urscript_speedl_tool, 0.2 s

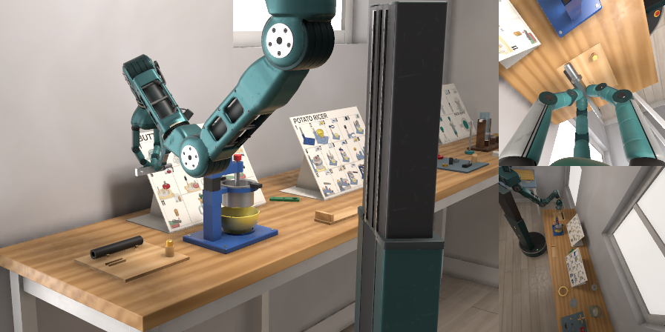R -237 334 1571, -1 100 0, -20 0 -98, 3, tips 0 -7 151, 14 8 151, -6 3 151. Base. Camera 567, 0 21 98, 100 0 0

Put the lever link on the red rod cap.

speedl(in_tool([0.127, -0.150, -0.109, 0.00, 0.00, 0.00]), a=5)
rq_move(255)
set_thumb([0.000, 0.000, 0.000])
set_index([0.000, 0.000, 0.000])
set_middle([0.000, 0.000, 0.000])
set_base([0.000, 0.000, 0.00])
